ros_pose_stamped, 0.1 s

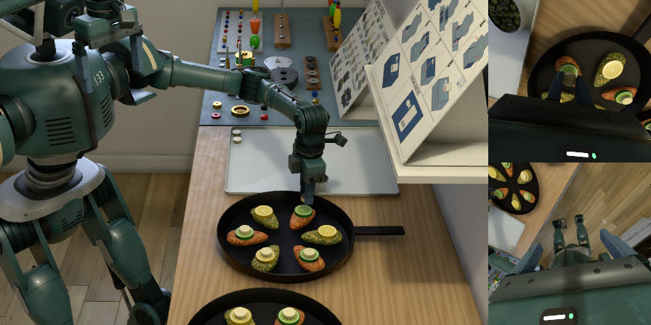R 346 -67 475, 0 0 -100, 0 -100 0, 110. L 520 328 73, 0 0 -100, 81 -58 0, 24. Base. Camera 1304 -783 1014, -56 63 -53, 75 66 -1
right_pose: {position: {x: 0.3461, y: -0.0668, z: 0.4751}, orientation: {x: 1.000, y: 0.000, z: 0.000, w: 0.000}}
right_gripper: {position: 0.1100}
left_pose: {position: {x: 0.5196, y: 0.3284, z: 0.0730}, orientation: {x: -0.889, y: -0.457, z: 0.003, w: 0.000}}
left_gripper: {position: 0.0237}
base: {forward: 0.0000, left: 0.0000, turn_left: 0.000}

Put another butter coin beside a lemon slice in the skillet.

right_pose: {position: {x: 0.3460, y: -0.0668, z: 0.4750}, orientation: {x: 1.000, y: 0.000, z: 0.000, w: 0.000}}
left_pose: {position: {x: 0.5679, y: 0.3098, z: 0.0704}, orientation: {x: -0.890, y: -0.457, z: -0.001, w: -0.001}}
left_gripper: {position: 0.0222}
base: {forward: -0.0002, left: 0.0002, turn_left: 0.000}
